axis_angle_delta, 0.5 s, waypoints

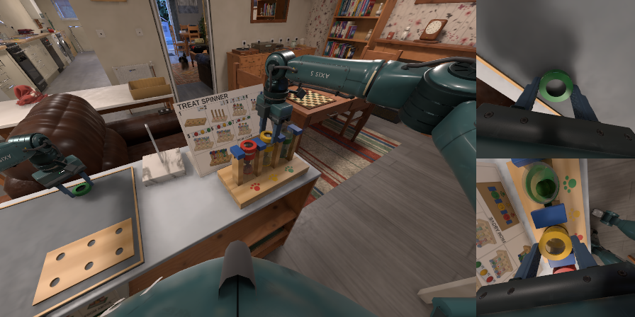R 565 -103 1043, 0 2 -100, -86 -51 -1, 52. L 480 592 860, 1 -1 -100, -86 51 -1, 52. Base. Camera 112 -1 1346, 74 0 -67, 0 -100 0

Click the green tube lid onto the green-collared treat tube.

right position: 0.1 -0.1 -0.4; rotation: -0.98 0.21 -0.01 1.1; gripper: 4.2
left position: 0.2 -0.2 -0.3; rotation: -0.69 -0.72 -0.08 0.7; gripper: 4.3
